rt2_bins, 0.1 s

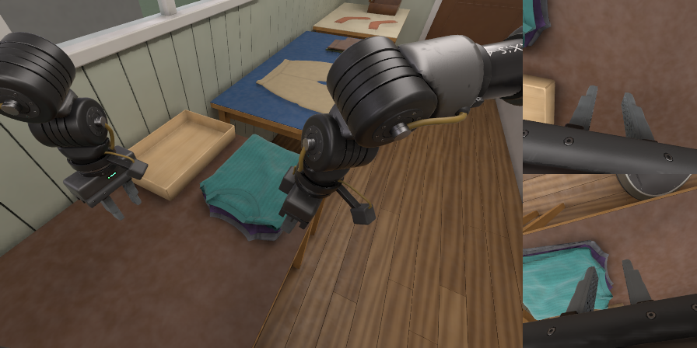R 403 -7 231, 7 20 -98, -94 35 0, 34. L 394 340 211, 0 0 -100, -94 35 0, 34. Base. Head 9 46. Camera 132 12 627, 69 10 -72, 15 -99 0

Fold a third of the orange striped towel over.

0 128 128 128 128 128 128 176 128 128 128 128 128 128 176 109 128 128 128 128
